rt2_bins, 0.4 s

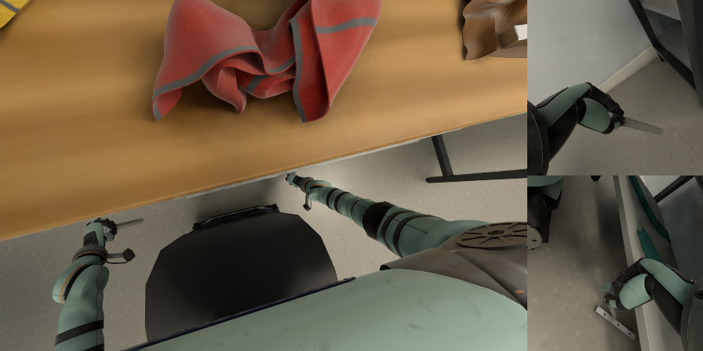R 305 -276 109, 0 -20 -98, 72 68 -14, 3, tips 12 28 104, 13 50 105, 5 38 53. L 289 355 335, 0 0 -100, -94 -34 0, 2, tips 13 -33 103, 17 -45 104, 3 -51 106. Base. Head -15 55. Camera 308 -19 1010, 5 -15 -99, -22 -97 13

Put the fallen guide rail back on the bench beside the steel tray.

0 125 121 128 129 129 122 255 128 128 128 128 128 128 128 128 128 128 128 128 128 128 128 255 128 128 128 128 128 128 128 128 128 128 128 128 128 128
